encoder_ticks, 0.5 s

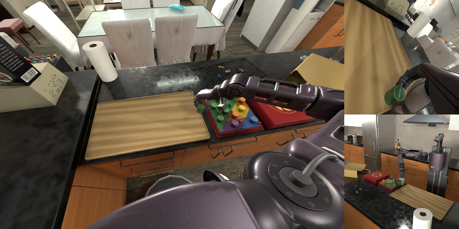R joints 73 86 -88 124 76 -41 7, 408 -269 97, 0 0 -100, 83 55 0, 26, tips 12 19 104, 20 57 105, 6 57 105, -8 34 48, -18 34 43. Torso joints 666. Base. Head -19 56. Camera 118 -26 546, 54 -18 -83, -32 -95 0
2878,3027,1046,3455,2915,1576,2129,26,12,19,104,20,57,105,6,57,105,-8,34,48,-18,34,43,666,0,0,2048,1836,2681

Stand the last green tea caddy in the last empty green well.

2843,3118,1060,3202,3227,1606,1755,11,14,31,102,19,51,104,5,52,103,-8,34,48,-18,34,43,666,0,0,2048,1836,2681
